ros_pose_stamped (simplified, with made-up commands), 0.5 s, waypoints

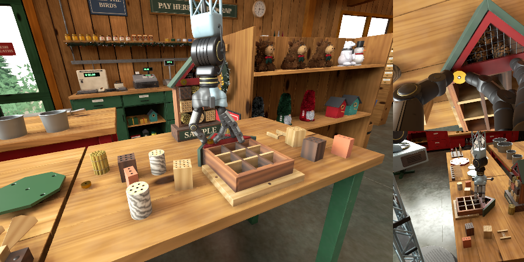R 579 -118 91, 0 1 -100, -76 -65 -1, 18, tips 0 -20 175, 30 95 176, 0 21 177, -30 104 172. Base. Camera 272 388 325, 55 -77 -33, -82 -57 -5
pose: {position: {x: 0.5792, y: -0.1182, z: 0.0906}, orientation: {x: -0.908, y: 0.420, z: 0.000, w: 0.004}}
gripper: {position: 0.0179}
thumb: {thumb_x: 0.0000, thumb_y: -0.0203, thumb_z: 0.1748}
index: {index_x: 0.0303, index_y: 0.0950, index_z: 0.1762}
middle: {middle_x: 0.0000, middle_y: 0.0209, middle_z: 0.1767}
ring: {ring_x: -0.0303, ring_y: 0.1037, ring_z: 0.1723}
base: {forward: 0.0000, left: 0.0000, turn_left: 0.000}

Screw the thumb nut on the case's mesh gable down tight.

pose: {position: {x: 0.5793, y: -0.1182, z: 0.0895}, orientation: {x: -0.870, y: 0.494, z: -0.001, w: 0.000}}
gripper: {position: 0.0032}
thumb: {thumb_x: 0.0000, thumb_y: 0.0069, thumb_z: 0.1612}
index: {index_x: 0.0303, index_y: 0.0947, index_z: 0.1764}
middle: {middle_x: 0.0000, middle_y: -0.0187, middle_z: 0.1558}
ring: {ring_x: -0.0303, ring_y: 0.0960, ring_z: 0.1753}
